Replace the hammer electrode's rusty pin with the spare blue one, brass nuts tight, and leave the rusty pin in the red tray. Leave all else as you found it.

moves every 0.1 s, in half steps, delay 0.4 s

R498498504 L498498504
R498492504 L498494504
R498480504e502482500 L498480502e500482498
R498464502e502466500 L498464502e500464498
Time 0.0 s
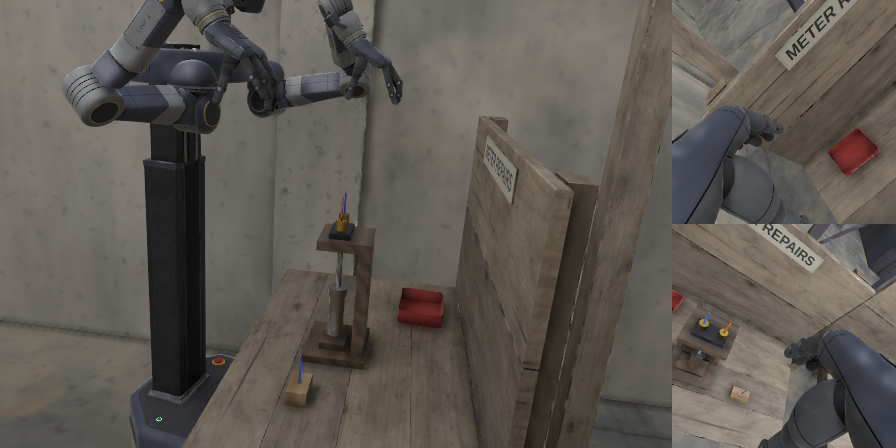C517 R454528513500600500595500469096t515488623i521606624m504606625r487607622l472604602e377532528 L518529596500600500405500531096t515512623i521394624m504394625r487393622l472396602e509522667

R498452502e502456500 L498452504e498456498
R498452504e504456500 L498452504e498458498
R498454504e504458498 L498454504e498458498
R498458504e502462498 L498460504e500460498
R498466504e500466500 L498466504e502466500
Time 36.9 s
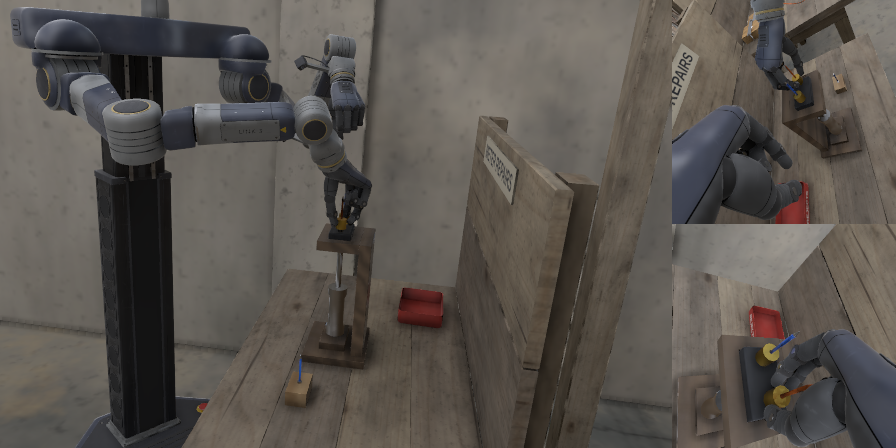C517 R503585520500600499574501568019t517530624i524563624m506565625r491541558l478540553e413541481 L499554585500600500478500597005t515468624i516440625m506456574r490460566l479461560e480560660

R500498500502586500500t500500501
R500498500500590500500
R500498500500598500500e553486551
R500498500500606500500
R500498498498610500500e567488584
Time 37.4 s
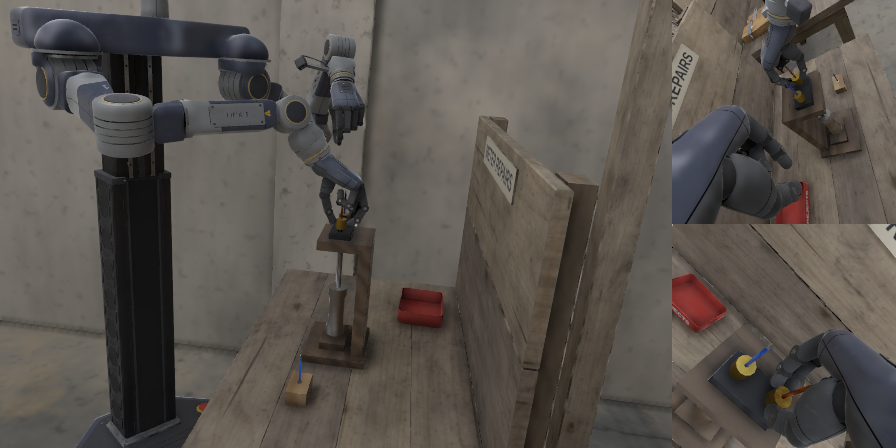C517 R503585521500600500600500498018t517531623i524562625m506565625r491541558l478540553e410538477 L499554585500600500478500597005t515468624i516440625m506456574r490460566l479461560e480560660

R498500498498610502500t499502500i500501501m501499500r500499504l501499504
R498498500500600502500t498500500i500498501m501496500r499499508l501499507
R496498500500582500500i500497501
R494500500500532500500m500498500e516494535
R494500500500470502500t500507498i500499499m500499499l500499500
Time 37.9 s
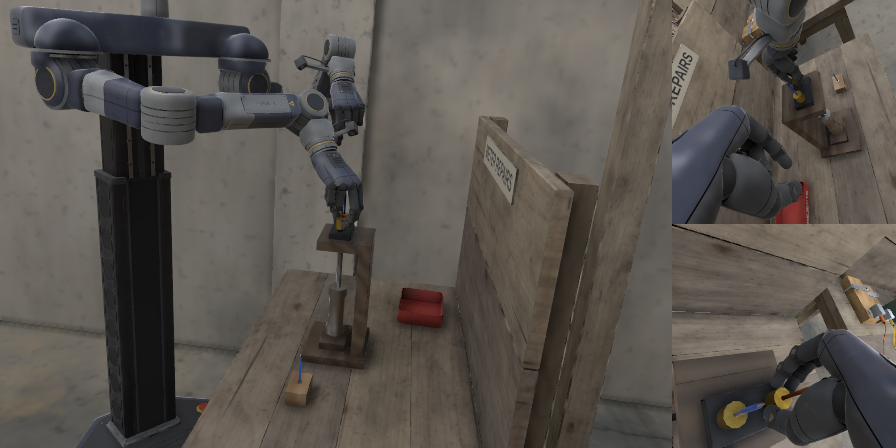C517 R504585520500600500556500417019t517530624i524562625m506565625r491541558l478540553e423534492 L499554585500600500478500597005t515468624i516440625m506456574r490460566l479461560e480560660

R494498498500426500500t501511497i499497498m500497498r500500497l500500497
R494498498500402500500m500496498e450502411
R494498500500392500500m500495498l501500497
R494498500500390500500t499511497i499496499m500494498r500500497l501501497e435508418
R496498500500396500500t499513496i499495498
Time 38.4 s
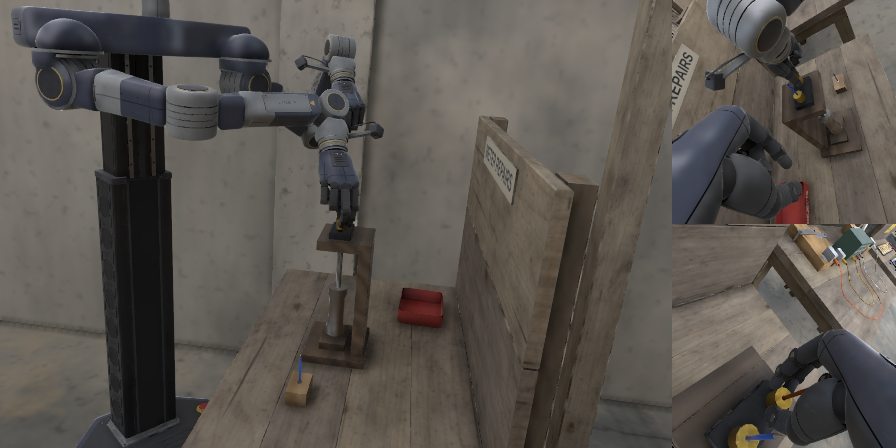C517 R504585521500600500533500406015t515531624i524560625m506563625r490540566l479539560e430534504 L499554585500600500478500597005t515468624i516440625m506456574r490460566l479461560e480559660

R496498500500402498500t499514495i499494498m499493497r500500497l500500498e447500447
R496498498502408498500t499515495m499492497r500501497l500500498
R498498496502416500500l500500498
R498498498502420500500t498514496r500501497l500501498
R498498498502420498500r500501498l500501498e500522504
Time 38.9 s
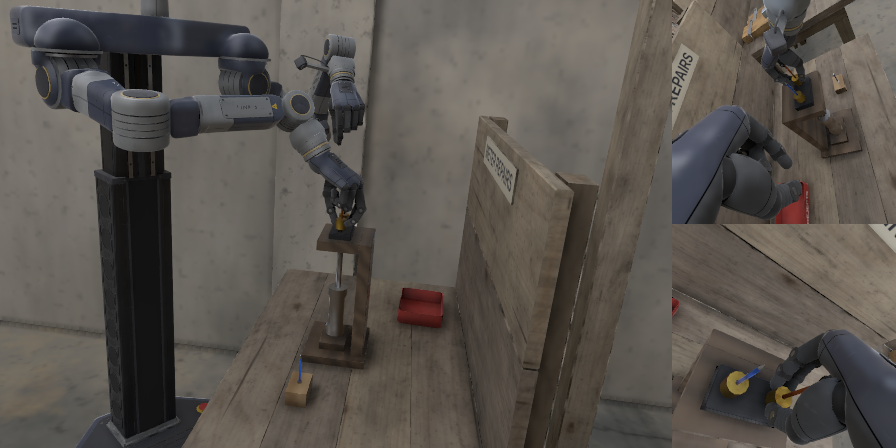C517 R503585521499600500597501475014t517533624i523559625m507563625r490540561l479540555e415536482 L499554585500600500478500597005t515468624i516440625m506456574r490460566l479461560e480560660

R498498498502418498500
R498498498500418500500t498512496i499495498m500494497r500501499
R500498498500422500500t499505498i500498499m500497499
R500498500502430500500t500499500i500501500m500501500r500499501l500500501
R498498500502478500500t500498500i500502500m500502500r500499501
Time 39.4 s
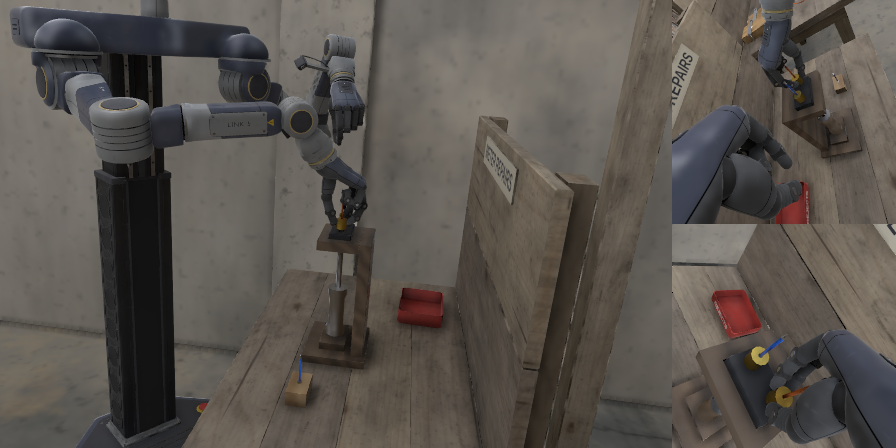C517 R503585520500600500586500551013t516533624i523559625m506563625r490541557l478541552e409540477 L499554585500600500478500597005t515468624i516440625m506456574r490460566l479461560e480560660

R498498502500534500500t500498500i500503500m500503500e479498477
R496498500500566500500i500502500
R494498500500578500500m500500501
R496498502500582500500m500499500
R498498502500580500500
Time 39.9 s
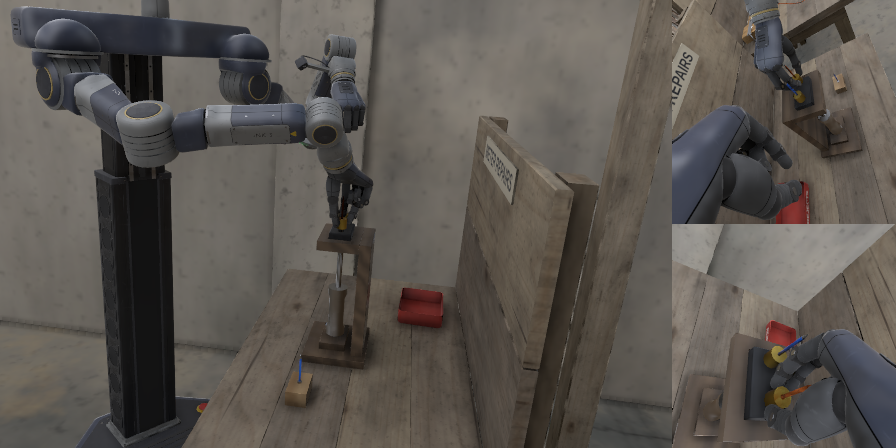C517 R503585520500600500555500584017t516530624i523561625m505564625r490541557l478541552e417542485 L499554585500600500478500597005t515468624i516439625m506456574r490460566l479461560e480560660

R500498502500580500500
R500498502500582500500
R498498502500586498500t500499500i500501500r500500502l500499501
R498498500500592498500
R500498500502600500500e556486555
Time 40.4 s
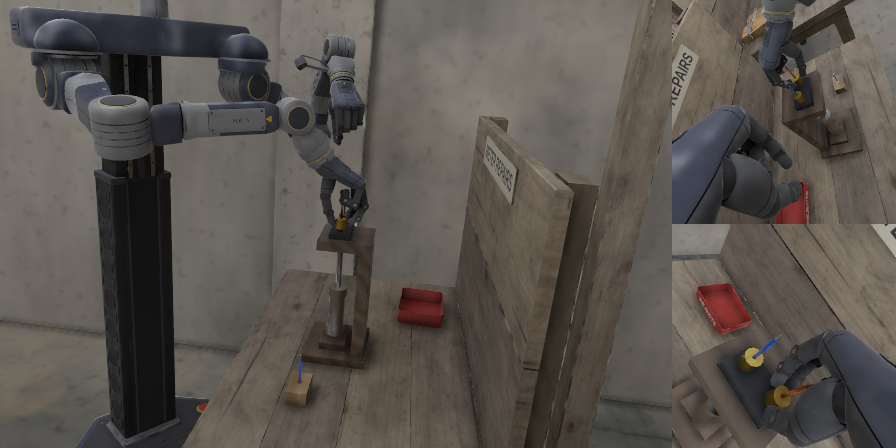C517 R503585520499600500597501526019t516530624i523563625m505564625r490541558l478541552e409538477 L499554585500600500478500597005t515468624i516440625m506456574r490460566l479461560e480560660

R500498500500606500500t499499500i500501500m500501500r500500503l501499502
R500498500498610500500r500500504l501498503e568488588
R498500500500610500500t499503501i500499501m501498501r500500506l501499506
R496498500500596502500t500504501i500497501m501496501
R494500498500574502500t500505500
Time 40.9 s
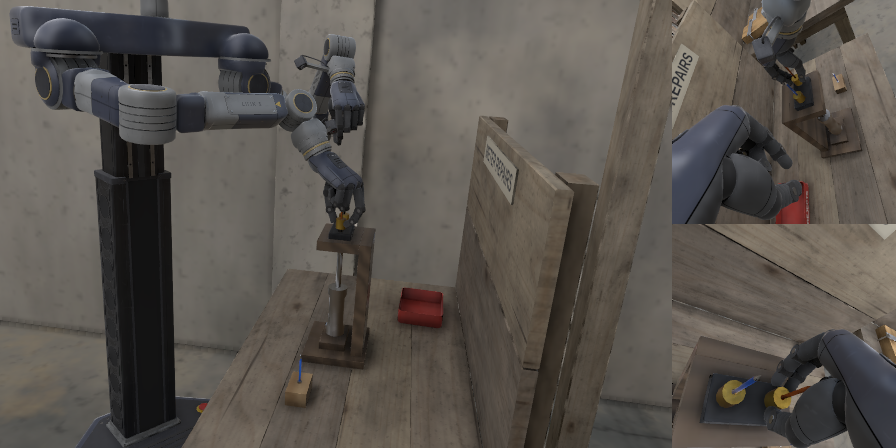C517 R503585521500600501582500443020t516529624i523564625m505564625r490541559l478540553e417533484 L499554585500600500478500597005t515468624i516440625m506456574r490460566l479461560e480560660

R494500498500520500500i500499499m500499499
R494500500500460500500t501509497i500497498m500495497r500500499l500501499e483492461
R494500498500420500500t502515495i499495498m499492496r500500497l501500497
R494500498500400500500t501517494i499494498m499491496l501500497
R494500500500392500500r500500497l501501497e438506412
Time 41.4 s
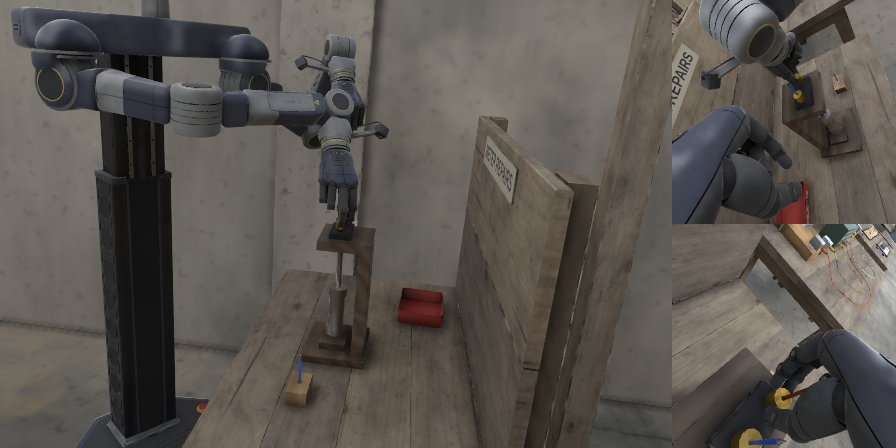C517 R504585520500600500514500401017t515531625i523562626m507564626r490541566l479539560e432533507 L499554585500600500478500597005t515468624i516439625m506456574r490460566l479461560e480560660

R496498500500390500500t497514495r500500497l501501497
R496498498500396500500i499494498e440510436
R496498498502406500500t496514495r500500497l500500498e453498453
R496498498502412500500
R498498498500418498500r500501497l500500498
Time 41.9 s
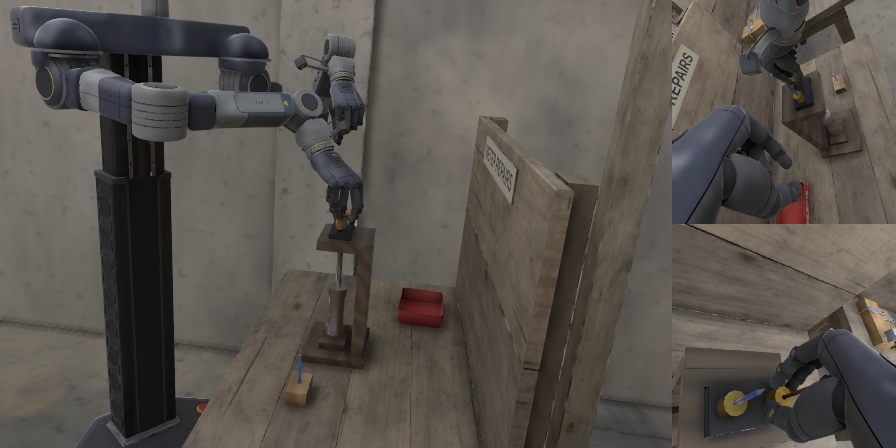C517 R503585521500600500582500443012t518534624i523560624m505562625r490541562l479540556e421533488 L499554585500600500478500597005t515468624i516439625m506456574r490460566l479461560e480560660

R498498496500420498500
R498498496502420500500
R498498496502420500500t496513495r499501498l500501499e517524519
R498498498502418498500t496511497i499496499m500494498
R500498498502422498500t499504499i500498500m500497499r500501500
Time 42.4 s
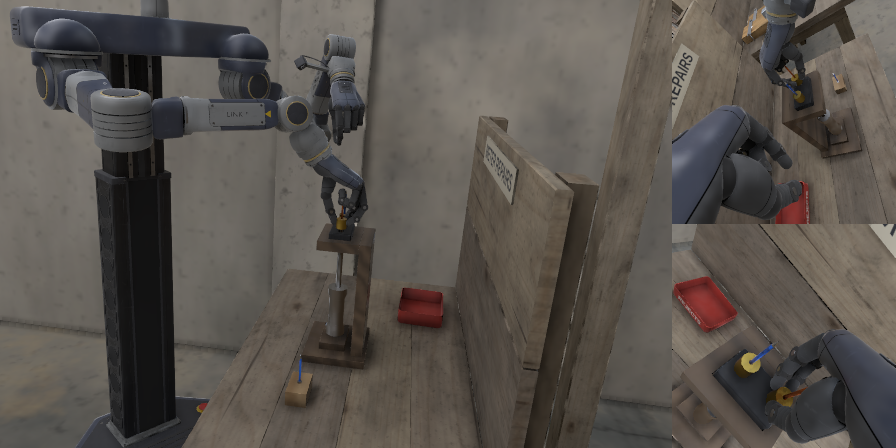C517 R503585521500600499597501524012t517534624i523559624m505562625r491541558l479540553e409535477 L499554585500600500478500597005t515468624i516439625m506456574r490460566l479461560e480560660

R500498498502432500500t500499500i500501500m500501500r501499501l500499501
R500498500500482500500t500499500i500502500m500502500e513492513
R500498500500538500500t499498500i500502500m500503500
R496498500500568500500i500502500m500501500
R496498500500578498500
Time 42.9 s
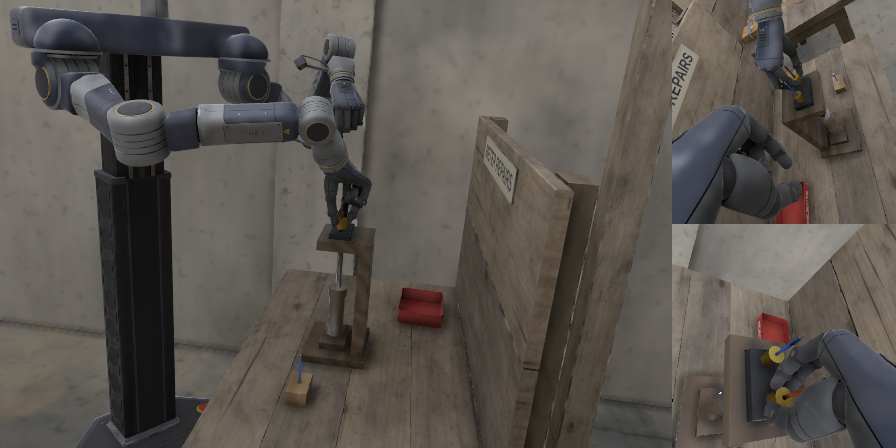C517 R502585520500600500555500583013t518533624i523560625m505562625r490542557l479541551e414541482 L499554585500600500478500597005t515468624i516439625m506456574r490460566l479461560e480560660

R496498502502580498500t500501499e476474473
R498498504502580500500e489474487
R500498504500580500500
R500498502500582500500
R498498500502584500500i500499500
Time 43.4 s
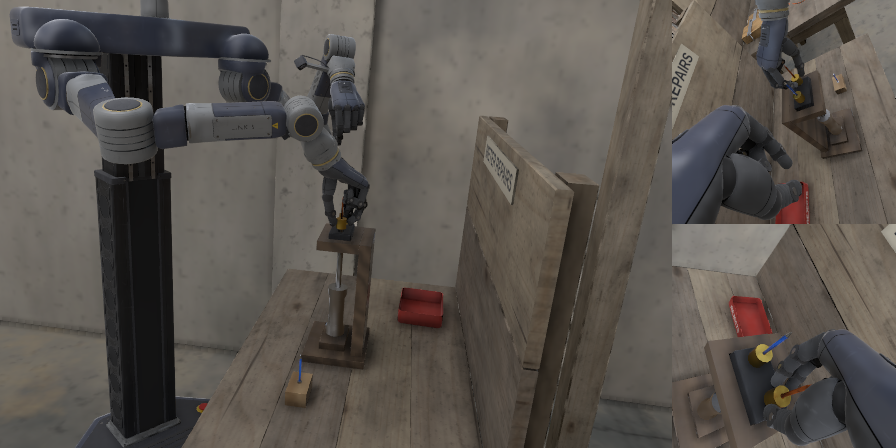C517 R503585520500600499585500552018t517531624i523563625m505564625r491541558l478540552e410540478 L499554585500600500478500597005t515468624i516439625m506456574r490460566l479461560e480560660

R498498500502588500500e540480536
R500498500500598500500t500501500i500499500
R500498500498606500500e567486574
R500500500498610500500
R500498498500610500500t498498501i500500501m501498501r499499508l501499507e564498598
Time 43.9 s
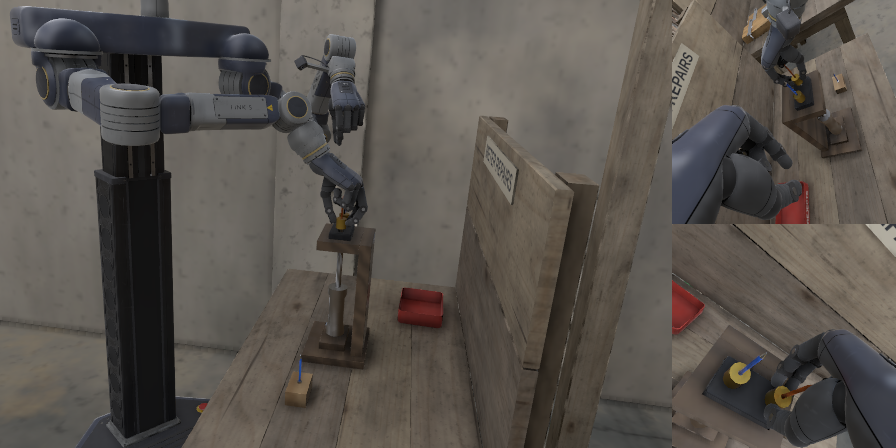C517 R503585521500600501597501478018t517531624i523563624m505564625r491541558l478540552e412533478 L499554585500600500478500597005t515468624i516439625m506456574r490460566l479461560e480560660

R496498498500596500500i500498501m501497501
R494498498500578502500m501496500l500500506
R494500500500546502500t499504499i500499500m500498499
Rt500511497i500497499m500496498r500501499l500501499
R494498500500502500500r500500497l501500497
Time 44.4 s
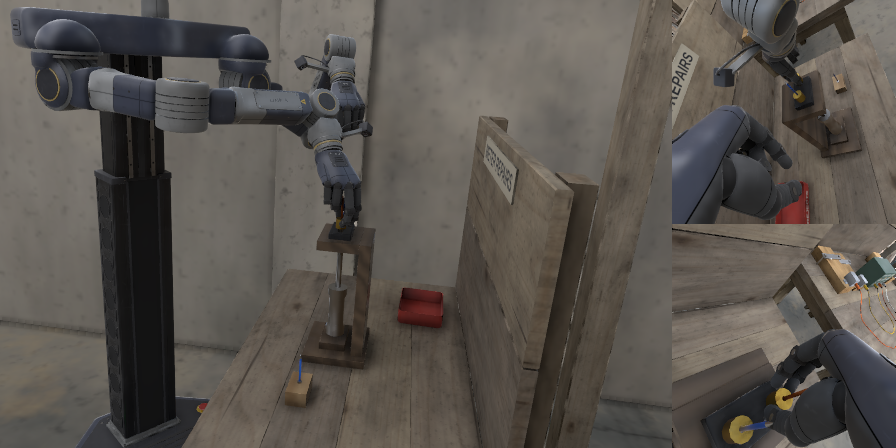C517 R504585520501600500535500406018t516529624i523562625m506563625r490540562l479539556e428530498 L499554585500600500478500597005t515468624i516439625m506456574r490460566l479461560e480560660

Rm500495498l501500497
R496498500500496500500t501511497i499496498m499493497r500500497l501500497
R496498500500472500500r500500497
R496498500500444500500i499497499l500500498e476492443
R496498500500418500500r500500497l500500498
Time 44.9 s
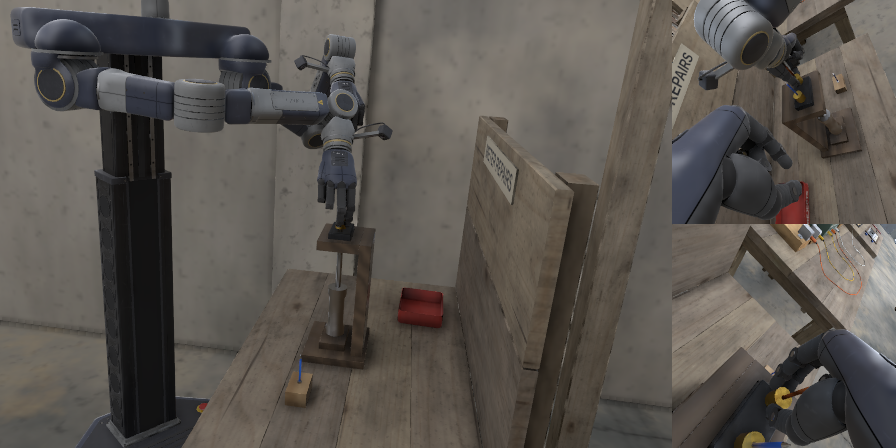C517 R504585520500600500507500400014t515532624i524559625m507562625r490540564l479539558e433531509 L499554585500600500478500597005t515468624i516439625m506456574r490460566l479461560e480560660

R494498500502400500500
R494498500502392500500t498512496i499495498m500493497r500501497l500501498e438502410
R496498500500392498500t498513496i499494498m500492497l500501498
R496498500500398498500t498515496i499493498e438508434
R496498500502406500500t498515495r500501499l500501499e449500451
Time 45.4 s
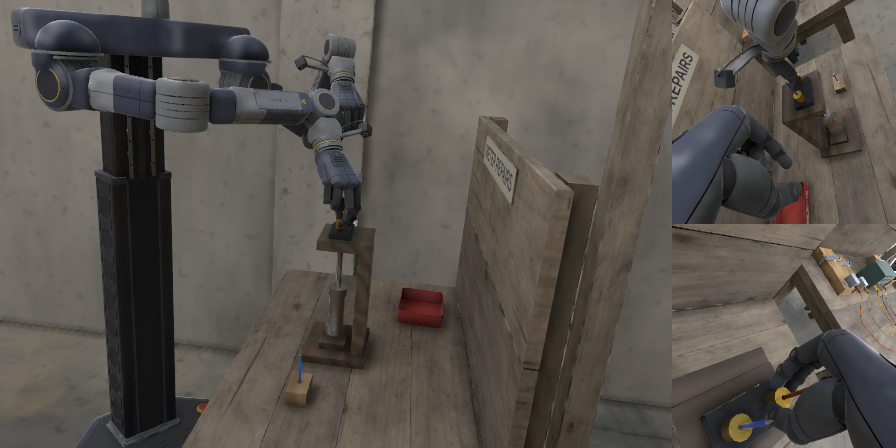C517 R504585521499600500553500415013t517533624i523560625m506562625r490540559l479539554e428530498 L499554585500600500478500597005t515468624i516439625m506456574r490460566l479461560e481560660

R496498498502414500500l500501499
R498498498502418498500m500491496r500501499
R498498498502420498500
R498498496500420500500
R498498496500420500500t498514495r499502499
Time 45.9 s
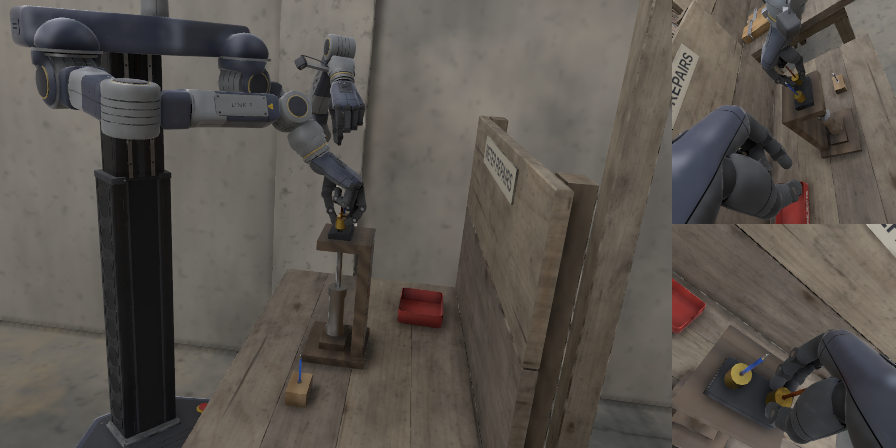C517 R503585521499600500600501495012t516533624i523559625m506562625r490541557l478541552e412531479 L499554585500600500478500597005t515468624i516439625m506456574r490460566l479461560e480560660

R498498498500420500500t498511496i499495498m500493497r499501500e530518530
R498498498502422500500t499504499i500498499m500497499r499500500
R498498498502434500500t500499500i500501500m500501500r501499500
R498498500500482500500t500498500i500502500m500502500r501499500
R496498500500538500500t499498500i500503500m500504500e478498475
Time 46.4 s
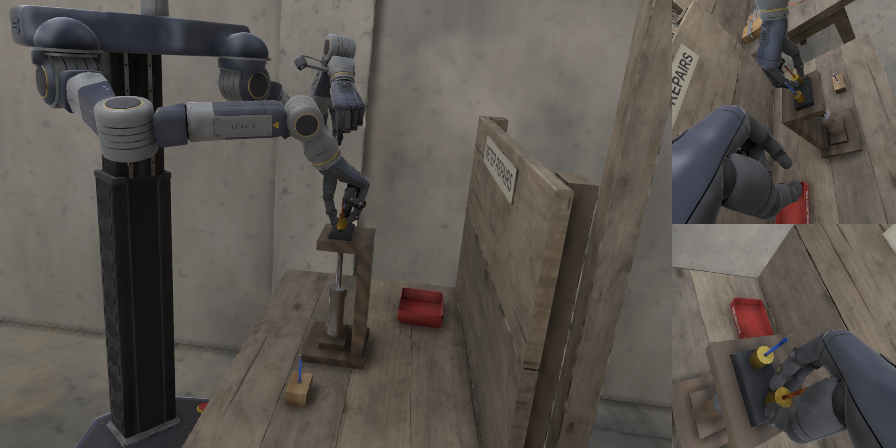C517 R503585520500600500576501565012t516533624i523559625m506562625r490543556l478541551e410539478 L499554585500600500478500597005t515468624i516440625m506456574r490460566l479461560e480560660

R496500500500568500500t499499500i500503500m500503500
R496498500500576500500
R496498502500578500500e474470474
R498498502500578500500i500501500r500500502l500499501
R498500502500576500500e502490500
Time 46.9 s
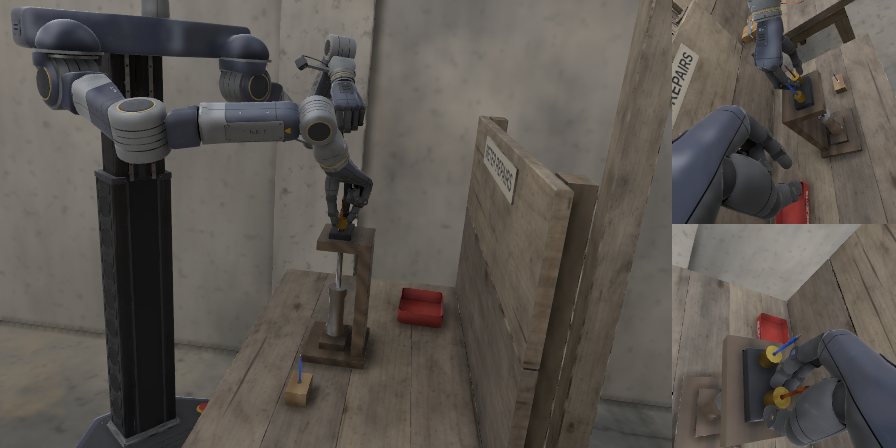C517 R503585520500600500566500575019t517530624i523562625m506565625r491542556l478541551e414540482 L499554585500600500478500597005t515468624i516439625m506456574r490460566l479461560e480560660

R498500502500578500500r500499502l500499502e513506511
R498498502500584500500t499499500i500501500r499500503l501499503
R500498500500590500500r499500504
R500498500500600500500r500499503e553488553
R500498500500608500500t499499500r500500502l501498503e565488572
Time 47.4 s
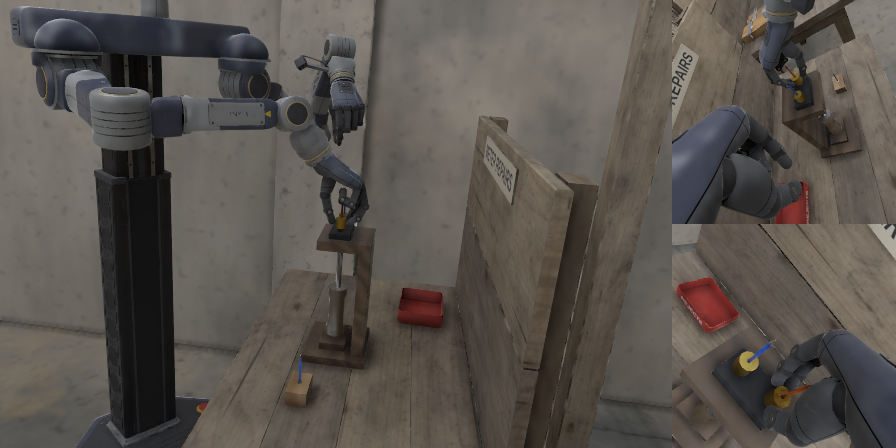C517 R503585521499600500599501512020t516529624i523564625m506565625r491541558l478541552e409535476 L499554585500600500478500597005t515468624i516439625m506456574r490460566l479461560e480560660

R500498500500610500500i500501500r500500502
R498500498498610500500t499502500i500499500m500498500r500500504l500500504e564494596
R496500498498598502500t500505500i500497500m500495500
R496496500500578502500
R494498500500526500500t500499500i500497501m500495500
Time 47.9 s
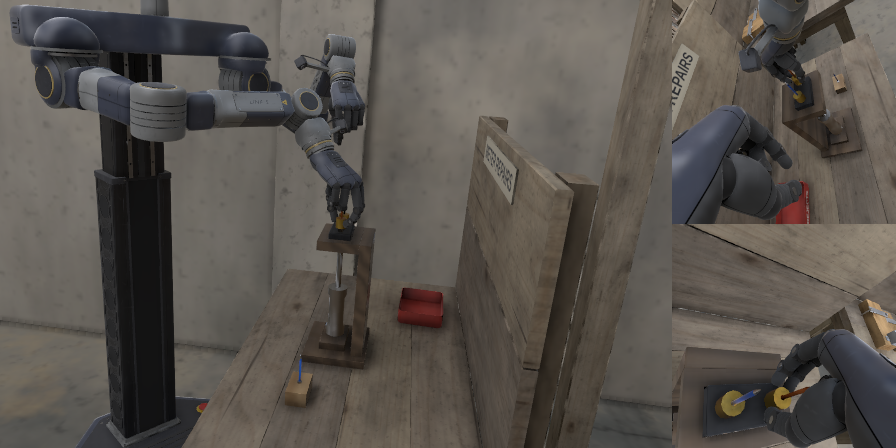C517 R504585521500600501570500429022t515528624i523565625m506565625r490541562l479538556e420533488 L499554585500600500478500597005t515468624i516439625m506456574r490460566l479461560e480560660

R494500500500466500500t500499500i500497501m500500499
R494500498500422500500t500502499i500501500m500498499e463494424
R494500500500400500500t501510498i500498499m500496499r500500499l500500499
R494498502500392500500t501516496i499496498m499493498r500500497l501500497
R496498502500390500500t501518494i499493497m499491496e435508420
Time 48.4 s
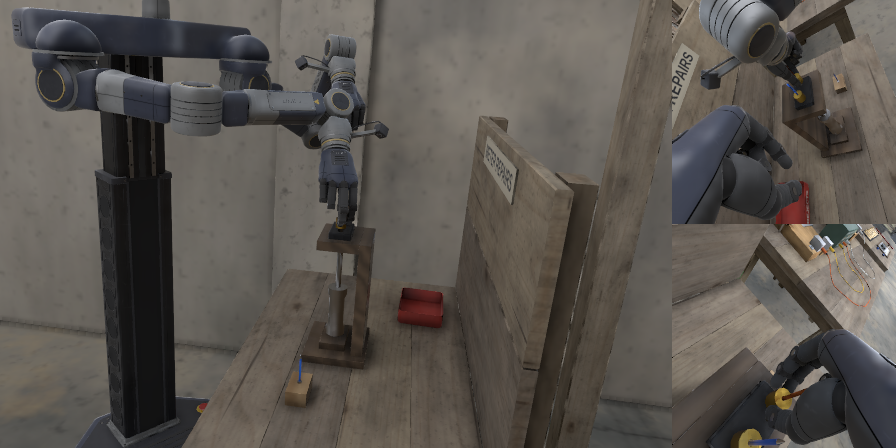C517 R504585520500600500520500402017t515530625i523562626m506562626r490541566l479539559e431533506 L499554585500600500478500597005t515468624i516439625m506456574r490460566l479461560e481560660

R496498502500396500500t500516495r500500497l501501497
R496498500502404500500i499492498m500491496r500500497l501500497e447502449
R496498500502410500500i499493498l500500498
R498498500502416498500t499516495r500500497l500500498
R498498500502420498500
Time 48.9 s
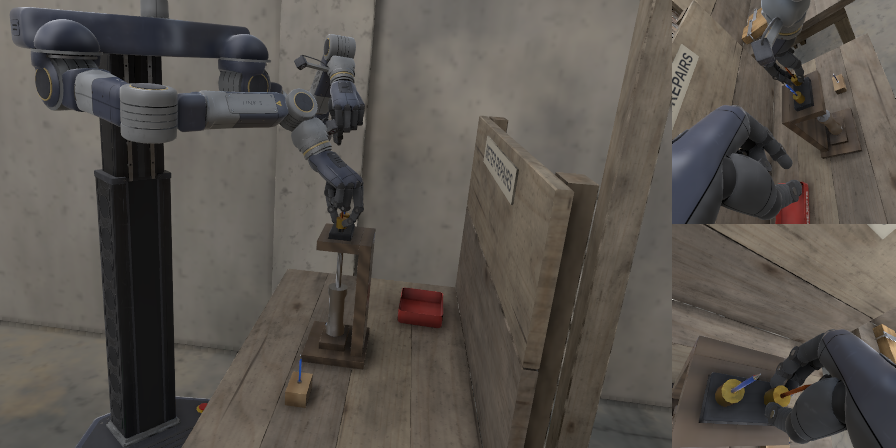C517 R503585520499600499592500460013t516533624i523561625m505561625r490540563l479539557e418533484 L499554585500600500478500597005t515468624i516439625m506456574r490460566l479461560e480560660

R496498500500420498500r500501497l500501498e504522506
R496498500500418500500
R496498500500418500500t499513496i499495498m500493497
R496498500500422498500t500505498i500498499m500497499r500500501
R496498500500432498500t500499500i500501500m500501500r500499501l500499501
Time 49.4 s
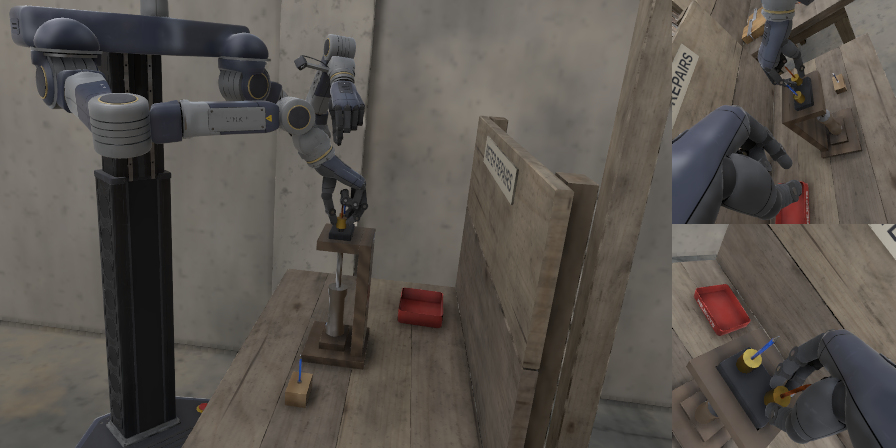C517 R503585520500600501592500539013t516533624i524560625m506561625r491540559l479540554e409538476 L499554585500600500478500597005t515468624i516439625m506456574r490460566l479461560e480560660

R496498500500482500500t500498500i500502500m500502500
R496498502498538500500t500497500i500503500m500504500e472498474
R494500500498568500500i500503500
R496498500500578498500t500499500
R498498500500582498500t500499500r500500501l500500501e472474472
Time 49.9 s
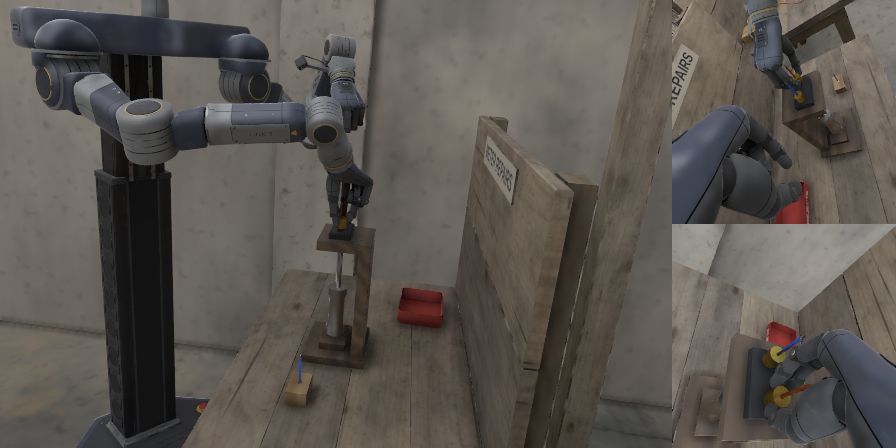C517 R503585520500600501550500586015t516532624i524561625m505561625r491541558l479540553e417541485 L499554585500600500478500597005t515468624i516439625m506456574r490460566l479461560e480560660

R498498502500580500500t499499500r500500503l500500503
R498498504500578500500i500501501m501501500r500500504l500500503e504476500
R498498502502582500500r500499503l501500503
R498498500502586500500r500500502l501500503
R500498500500588500500r500500502e542478537
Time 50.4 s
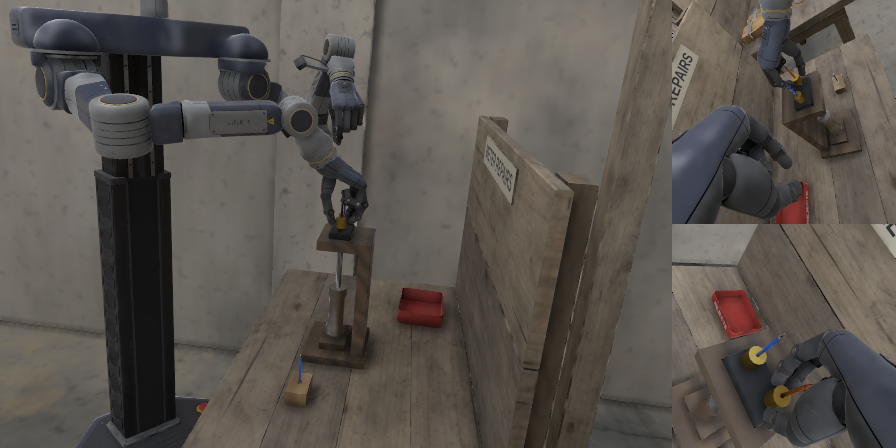C517 R503585520500600499592500538021t516528624i524564625m505565625r491540559l478539554e409538477 L499554585500600500478500597005t515468624i516439625m506456574r490460566l479461560e480560660

R500498500500596500500l500500502
R500498500500606500500r499500502e565488572
R498500500498610500500l500500501
R498498498498610500500t500503500i500496500m500497500e564498598
R496498500500596500500t500505500i500494500m500495500
